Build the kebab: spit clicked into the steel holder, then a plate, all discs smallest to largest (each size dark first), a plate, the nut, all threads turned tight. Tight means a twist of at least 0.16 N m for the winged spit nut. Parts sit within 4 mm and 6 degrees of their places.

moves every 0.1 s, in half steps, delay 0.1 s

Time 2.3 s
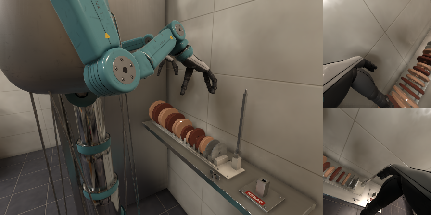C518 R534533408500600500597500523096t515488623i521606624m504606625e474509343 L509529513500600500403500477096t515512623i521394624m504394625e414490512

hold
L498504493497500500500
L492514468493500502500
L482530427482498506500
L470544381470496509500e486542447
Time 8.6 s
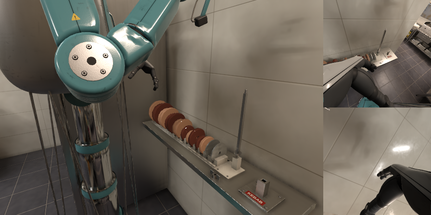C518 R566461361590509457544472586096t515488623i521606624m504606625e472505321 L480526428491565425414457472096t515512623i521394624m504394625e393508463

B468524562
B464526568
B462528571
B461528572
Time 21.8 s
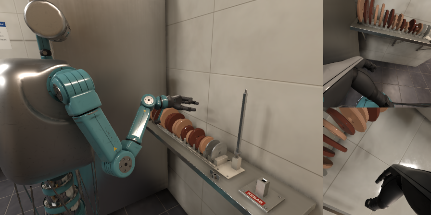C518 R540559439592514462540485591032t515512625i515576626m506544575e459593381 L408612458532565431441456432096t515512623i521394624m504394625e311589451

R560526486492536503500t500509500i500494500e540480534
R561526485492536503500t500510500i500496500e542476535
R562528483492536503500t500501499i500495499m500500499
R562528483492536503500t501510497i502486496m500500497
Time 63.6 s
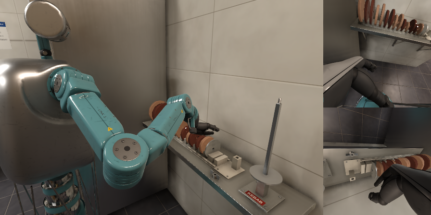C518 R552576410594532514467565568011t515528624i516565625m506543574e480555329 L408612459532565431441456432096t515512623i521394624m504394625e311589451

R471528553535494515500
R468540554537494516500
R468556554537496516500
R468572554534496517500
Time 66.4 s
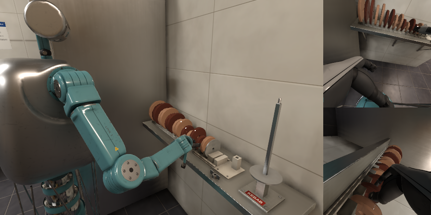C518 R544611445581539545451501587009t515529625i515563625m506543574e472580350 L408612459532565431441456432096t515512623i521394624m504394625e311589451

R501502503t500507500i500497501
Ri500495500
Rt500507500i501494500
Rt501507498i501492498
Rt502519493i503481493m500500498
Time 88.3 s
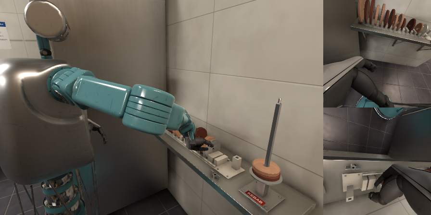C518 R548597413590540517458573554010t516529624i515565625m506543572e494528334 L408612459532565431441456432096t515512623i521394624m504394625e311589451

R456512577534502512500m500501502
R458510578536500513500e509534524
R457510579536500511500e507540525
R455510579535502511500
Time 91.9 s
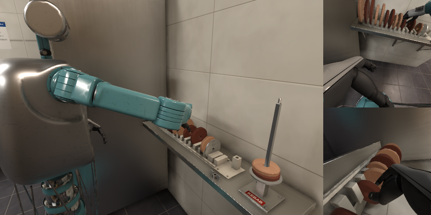C518 R536604474551581529451499587009t516529624i515563625m506543574e506543375 L408612459532565431441456432096t515512623i521394624m504394625e311589451

R497502507i499504500m500501501
Rt499504500i499501500
hold
Ri500501500
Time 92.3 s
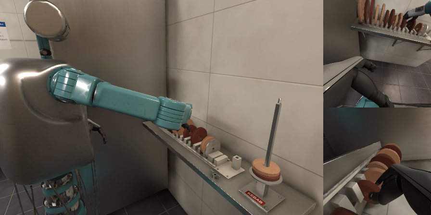C518 R536604474551581529451499587008t516529624i515563625m506543574e506543375 L408612459532565431441456432096t515512623i521394624m504394625e311589451

Rt500499500
Rt501510497i502489497m500500499
Rt503522492i504479492m500500497
Rt504531487i506472487m500500497
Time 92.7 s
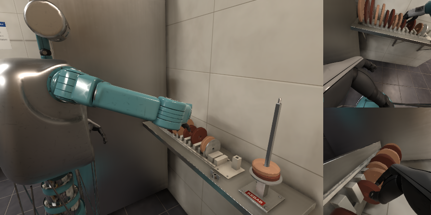C518 R536604474551581529451499587004t515532624i516560625m506543573e506543375 L408612459532565431441456432096t515512623i521394624m504394625e311589451

Rm500500497
R498502506t503531486i505473487m500500497
R499502506m500500497
Rm500500497
hold
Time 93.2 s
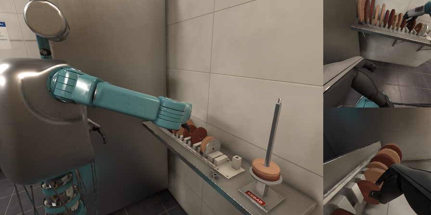C518 R536604474551581529451500587003t515533624i516559625m506543568e506543375 L408612459532565431441456432096t515512623i521394624m504394625e311589451

R498486504t504530487m500500497
R498458504
R500422504
R499398502m500501498
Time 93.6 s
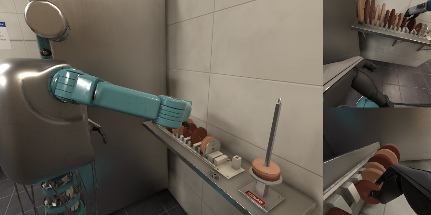C518 R535599475551581529451500587003t515533624i516560625m506543565e506542375 L408612459532565431441456432096t515512623i521394624m504394625e311589451

R505392489497500497500
R513396471491496492500
R520408450487492486500
R526420435482488481500
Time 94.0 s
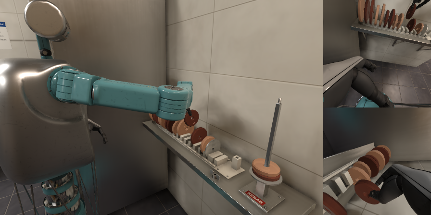C518 R537577471554580526449506586003t515533624i516560625m506544564e508534371 L408612459532565431441456432096t515512623i521394624m504394625e311589451

R531428424476488479500
R532432420475488476500
R532434420475488476500
R535432419475488476500
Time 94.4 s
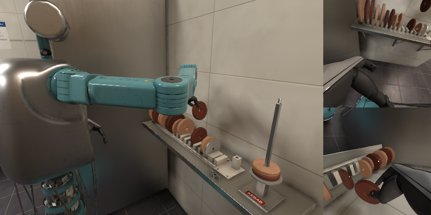C518 R544562455564574519445527579003t515533624i516560625m506544564e507526362 L408612459532565431441456432096t515512623i521394624m504394625e311589451

R535432419475486476500
R532434420475486476500
R532434420477488477500e488474467
R533432418477488477500
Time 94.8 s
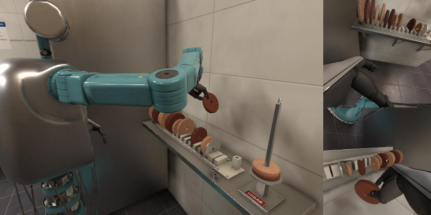C518 R551547437575565514444549567003t515533624i516560625m506544564e505521355 L408612459532565431441456432096t515512623i521394624m504394625e311589451

R535432419475488476500
R535434419475488476500
R535434419476488474500
R533432418476488474500
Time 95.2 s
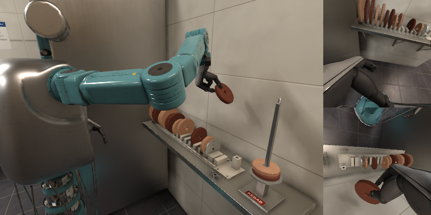C518 R559533420584554512449569551003t515533624i516560625m506544564e502517349 L408612459532565431441456432096t515512623i521394624m504394625e311589451

R533434418475488476500
R535434419475488476500
R536440417476488474500
R536446417476488474500
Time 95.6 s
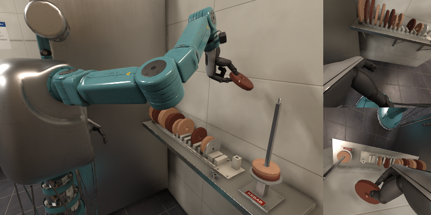C518 R566518403591540512458584534003t515533624i516560625m506544564e500515345 L408612459532565431441456432096t515512623i521394624m504394625e311589451

R534468417476488474500
R533496418476488474500
R531524424476488474500
R529542434479490478500
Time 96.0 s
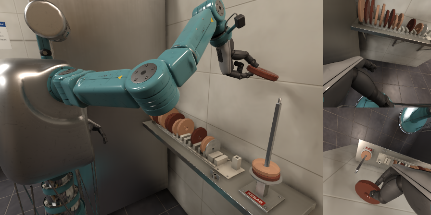C518 R574513385595526515472595515003t515533624i516560625m506544564e496516338 L408612459532565431441456432096t515512623i521394624m504394625e311589451

R526550439480490481500
R525552441482490481500
R518540453487492486500
R508520477e484510482
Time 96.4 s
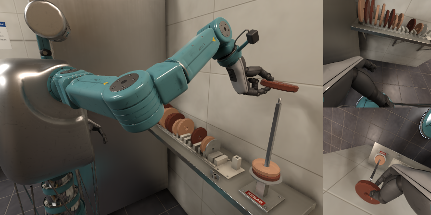C518 R579523372597514520486599499003t515533624i516560625m506544564e488520327 L408612459532565431441456432096t515512623i521394624m504394625e311589451

Re498510495
hold
hold
hold
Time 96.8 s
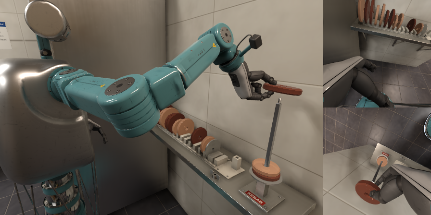C518 R580524371597513521487599498003t515533624i516560625m506544564e486521325 L408612459532565431441456432096t515512623i521394624m504394625e311589451

R502520501
R504540502
R502548501497500501500
R499548502497500503500
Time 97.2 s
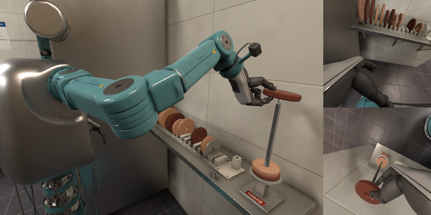C518 R580530371597513520487599498003t515533624i516560625m506544564e485522324 L408612459532565431441456432096t515512623i521394624m504394625e311589451

R500558500497500507500
R502570501497498507500
R502584501498498506500
R500594500
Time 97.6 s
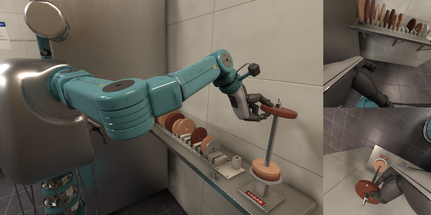C518 R581543371596518521483598495003t515533624i516560625m506544564e484522323 L408612459532565431441456432096t515512623i521394624m504394625e311589451

R500598500
R500598500499500502500
R502598501
R500598500
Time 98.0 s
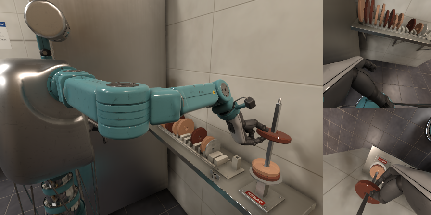C518 R581564371596519520482598494003t515533624i516560625m506544564e484522323 L408612459532565431441456432096t515512623i521394624m504394625e311589451

R500592500499500502500
R500584500
R502560501
R500536500
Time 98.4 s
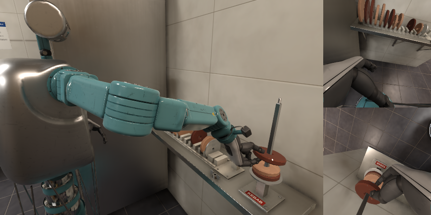C518 R581583371596520520481598494003t515533624i516560625m506544564e487523326 L408612459532565431441456432096t515512623i521394624m504394625e311589451

R500516500
R502506501
hold
hold
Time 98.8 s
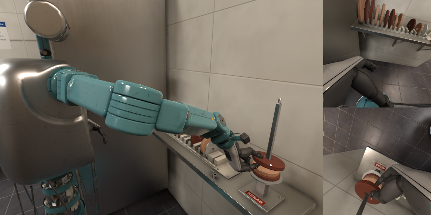C518 R580586371596520520481598494003t515533624i516560625m506544564e488523327 L408612459532565431441456432096t515512623i521394624m504394625e311589451

Rt503523491i504479491m500501499
Rt501508498i501492498m500500499
R502498501t500499500i499500500m500499500
Ri499501500m500499501
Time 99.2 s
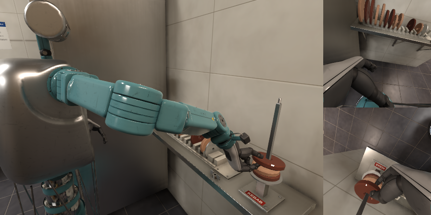C518 R580586371596520520481598494004t515533624i516561625m506545563e488523327 L408612459532565431441456432096t515512623i521394624m504394625e311589451

Rt500498500i500501500
Rt500498500i500502500
hold
Ri500501499
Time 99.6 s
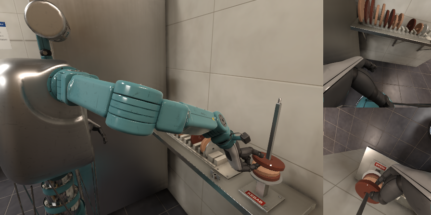C518 R581586371596520520481598494008t515531624i515563625m506544564e488523327 L408612459532565431441456432096t515512623i521394624m504394625e311589451

hold
hold
R498500499
R490502498e492506492 Le501500498
R482504497
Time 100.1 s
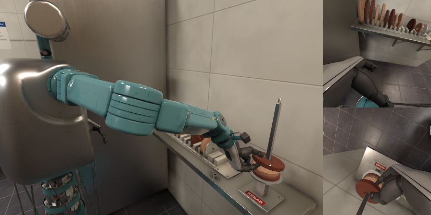C518 R580586371596520520481598494009t515530624i516564624m506544564e488523327 L408612459532565431441456432096t515512623i521394624m504394625e311589451

R478506495
R476506494i500499500
R470504494
R462500497i500498500
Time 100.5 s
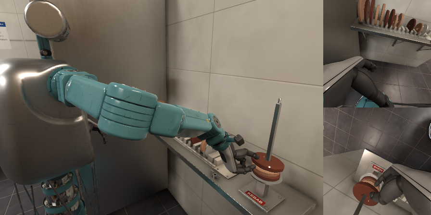C518 R576587370596520520481598494009t515530624i515565625m506544564e485524324 L408612459532565431441456432096t515512623i521394624m504394625e311589450

R459482515506504507500t500499500m500500501
R457460538515508515500i500500501m500500505
R465444561522512520500m500500504
R471440572523514523500i500501500m500500508
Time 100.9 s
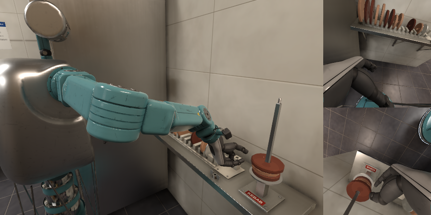C518 R567582375595525518474597502009t515529624i515564625m506544566e481523321 L408612459532565431441456432096t515512623i521394624m504394625e311589450

R476440577525516524500
R477442577526516524500m500500505
R477452573525514524500
R479462569525514524500
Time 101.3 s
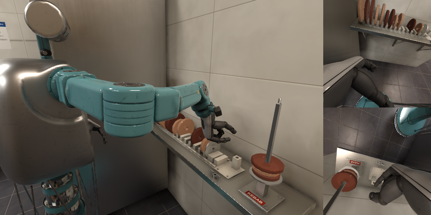C518 R561570391591539513459589523010t515529624i516565625m506543573e486522325 L408612459532565431441456432096t515512623i521394624m504394625e311589450

R481476564525516524500m500500501
R481488559526516524500
R481500555526514524500
R484508552525514524500
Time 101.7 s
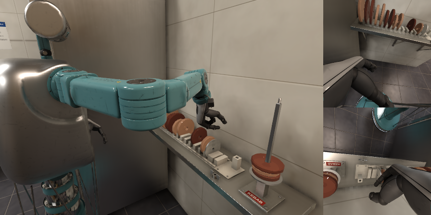C518 R556566404585552512448574543010t515529624i516565625m507543574e491522331 L408612459532565431441456432096t515512623i521394624m504394625e311589450

R485518550525514524500
R484526547525516524500
R484532543525516524500
R486538542525514522500
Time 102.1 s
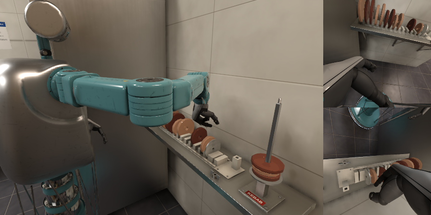C518 R553571414576564513443555561010t515529624i516565625m507543574e495522335 L408612459532565431441456432096t515512623i521394624m504394625e311589450

R487544540527514523500
R486548538526514524500
R486548538525514524500
R486550538525514524500
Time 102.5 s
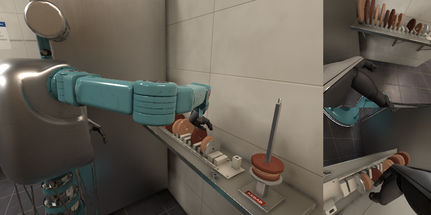C518 R549581423565573518443532575010t515529624i516565625m507543574e497524338 L408612459532565431441456432096t515512623i521394624m504394625e311589450

R486552538525514524500
R488552538525514522500e514510523
R493552536522514520500e513510525
R501548533517512516500e515514530
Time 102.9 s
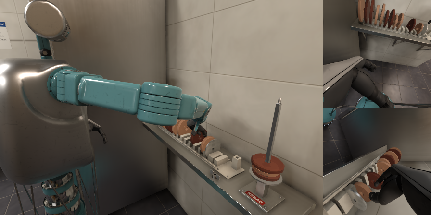C518 R546592432555580525448509585010t515529624i516565625m507543574e499526342 L408612459532565431441456432096t515512623i521394624m504394625e311589450

R503534519511506509500
R501514507
hold
hold
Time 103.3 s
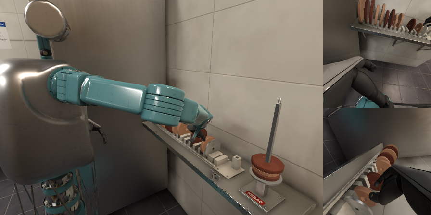C518 R547598435551581528452500588010t515529624i516565625m507543574e501528347 L408612459532565431441456432096t515512623i521394624m504394625e311589450

hold
hold
R510510507
R520522513
R524526515
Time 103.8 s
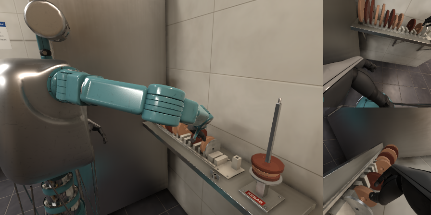C518 R548599436551581528451500587010t515529624i516565625m507543574e502529347 L408612459532565431441456432096t515512623i521394624m504394625e311589450

R521524511
R516520509
R512518507
hold
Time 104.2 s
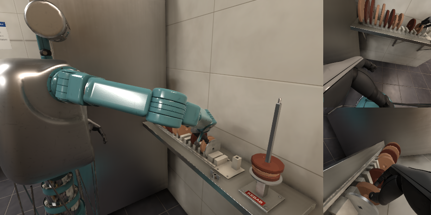C518 R552604438551581528451500587010t515529624i516565625m507543574e504532353 L408612459532565431441456432096t515512623i521394624m504394625e311589450

hold
hold
Rt501501500i500499500
Rt501504500i500497500
hold
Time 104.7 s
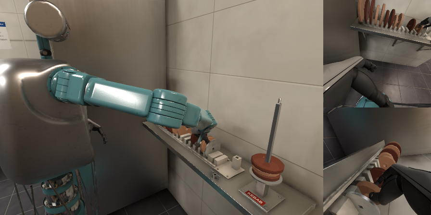C518 R553605439551581528451500587009t515529624i516565625m507543574e504533354 L408612459532565431441456432096t515512623i521394624m504394625e311589450

Ri500496500
Rt500498500i500498500
Rt500509497i501490497m500500499
Rt502522492i503480492m500500497
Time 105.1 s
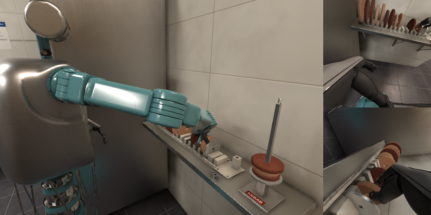C518 R553605439551581528451500587007t515531624i516562625m507543574e504533354 L408612459532565431441456432096t515512623i521394624m504394625e311589450

Rt503531487i505473487
Rm500500497
R502500501t503529487i505473487m500500497
Ri505472487m500500497
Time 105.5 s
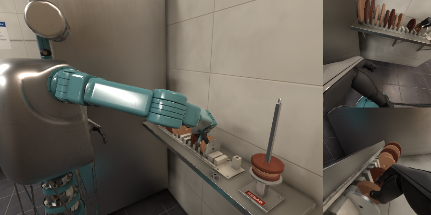C518 R553605439551581528451500587003t515534623i516560625m507543571e504533354 L408612459532565431441456432096t515512623i521394624m504394625e311589450

R500502500m500500497
R500498500m500500497
R500474500
R500442500m500500497
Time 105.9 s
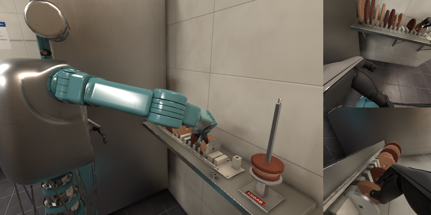C518 R553604439551581528451500587002t515534623i516561625m507544567e504533354 L408612459532565431441456432096t515512623i521394624m504394625e311589450

R500414500
R501398498498500499500
R505392489493498495500m500501498
R507394479487496490500
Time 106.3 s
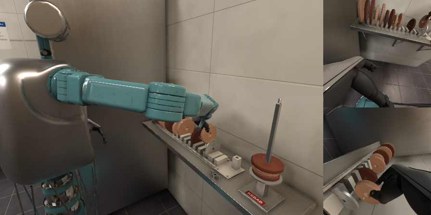C518 R553586438552581528451501587002t515534623i516561625m507544565e503527350 L408612459532565431441456432096t515512623i521394624m504394625e311589450

R512404466480494485500
R516416457474492480500e497470488
R518420453470492478500
R518422453470492478500
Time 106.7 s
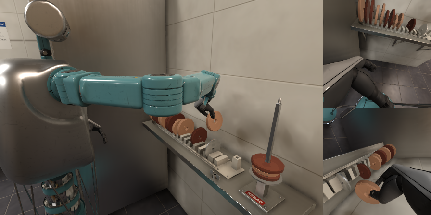C518 R556566430560578518448521583003t515534623i516561625m507545563e501521346 L408612459532565431441456432096t515512623i521394624m504394625e311589450

R518424453470492478500
R518424453468492478500
R518424453468490478500
R518424453468490478500
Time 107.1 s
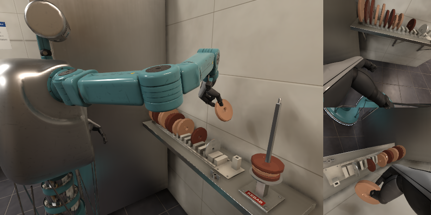C518 R560550420571570506449546573003t515534623i516561625m507545563e501517345 L408612459532565431441456432096t515512623i521394624m504394625e311589450

R520424454470492478500
R520424454470492478500
R518426453468492478500
R518426453468490478500
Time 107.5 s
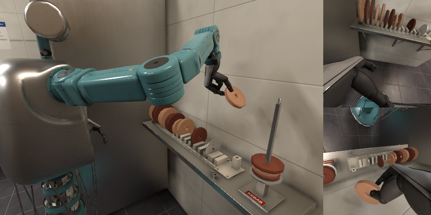C518 R565533409582558496454568557003t515534623i516561625m507545563e501513346 L408612459532565431441456432096t515512623i521394624m504394625e311589450

R518424453468490478500
R519426451468492478500e497478503
R520438450471492477500e495484496
R523454447470490478500e492494488
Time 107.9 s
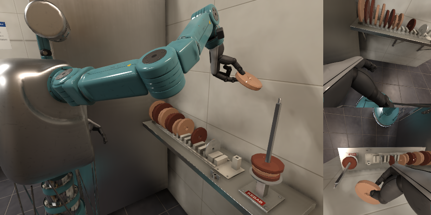C518 R569517398590542491464585537003t515534623i516561625m507545563e501509347 L408612459532565431441456432096t515512623i521394624m504394625e311589450

R525484441468492478500
R527510438470492478500
R525532437474492480500
R524546440477494482500
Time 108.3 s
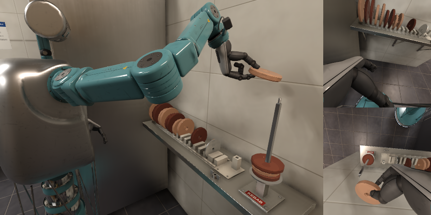C518 R575514385596526490476596516003t515534623i516561625m507545563e499511343 L408612459532565431441456432096t515512623i521394624m504394625e311589450

R523552442479494484500
R520548448482494486500
R512530466489496491500
hold
